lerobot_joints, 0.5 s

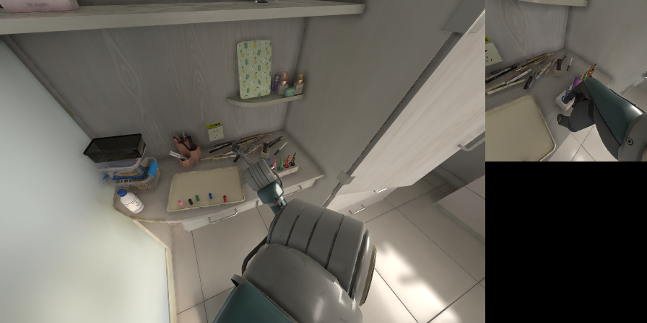R joints -19 14 32 141 -7 -97 80, 318 -425 134, 44 -3 -90, -9 -100 -1, 14, tips 15 26 124, 15 68 126, 6 44 74, -10 40 66, -22 39 59. Torso joints 686. Base. Head -53 47. Camera 98 -67 657, 41 -54 -74, -80 -60 0
{"j1.pos": -19.0, "j2.pos": 14.2, "j3.pos": 31.6, "j4.pos": 141.0, "j5.pos": -7.4, "j6.pos": -97.4, "j7.pos": 80.3, "grip.pos": 15, "thumb_x.pos": 15.3, "thumb_y.pos": 26.3, "thumb_z.pos": 124.4, "index_x.pos": 15.4, "index_y.pos": 67.6, "index_z.pos": 125.6, "middle_x.pos": 6.1, "middle_y.pos": 43.6, "middle_z.pos": 73.8, "ring_x.pos": -9.9, "ring_y.pos": 39.8, "ring_z.pos": 65.5, "little_x.pos": -21.5, "little_y.pos": 39.5, "little_z.pos": 59.1, "t1.pos": 686.4, "forward.pos": 0.0, "left.pos": 0.0, "turn_left.pos": 0.0, "pan.pos": -52.9, "tilt.pos": 47.2}

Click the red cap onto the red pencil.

{"j1.pos": -20.4, "j2.pos": 12.8, "j3.pos": 1.8, "j4.pos": 136.3, "j5.pos": -29.9, "j6.pos": -95.4, "j7.pos": 104.9, "grip.pos": 15, "thumb_x.pos": 15.2, "thumb_y.pos": 26.4, "thumb_z.pos": 124.4, "index_x.pos": 15.3, "index_y.pos": 67.2, "index_z.pos": 125.6, "middle_x.pos": 5.7, "middle_y.pos": 43.9, "middle_z.pos": 73.6, "ring_x.pos": -9.9, "ring_y.pos": 39.4, "ring_z.pos": 65.5, "little_x.pos": -20.7, "little_y.pos": 39.6, "little_z.pos": 59.3, "t1.pos": 685.9, "forward.pos": 0.0, "left.pos": 0.0, "turn_left.pos": 0.0, "pan.pos": -52.9, "tilt.pos": 47.2}
